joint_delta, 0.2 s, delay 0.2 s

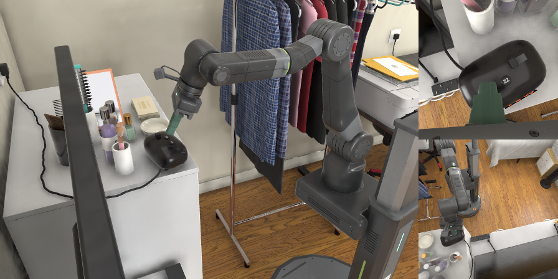R joints -85 31 53 -9 73 -159, 210 622 116, 18 38 -91, 91 -42 0, 0. Torso joints 530. Camera -579 1009 643, 71 -46 -54, -56 -83 -2

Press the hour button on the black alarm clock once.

R500495498503507499501
